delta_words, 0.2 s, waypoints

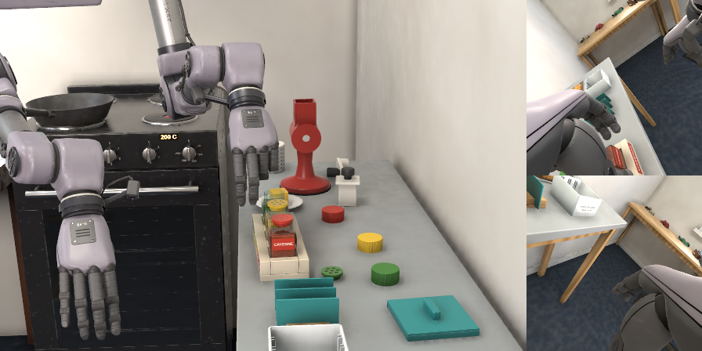R -244 491 946, 0 100 0, 28 0 -96, 96, tips 15 -12 123, 26 105 124, 5 106 125, -16 106 122, -40 102 103. L -40 377 1134, 0 100 0, -13 0 99, 48, tips 15 -15 124, 23 -78 126, 5 -78 125, -11 -40 66, -27 -38 59. Base. Camera 1352, -1 30 96, 100 2 0

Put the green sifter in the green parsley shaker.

R down 1 L right 90 up 10 near 30 ccw 7 open 1t500500500i500501500m500500500r500500499l500500499 B500500500
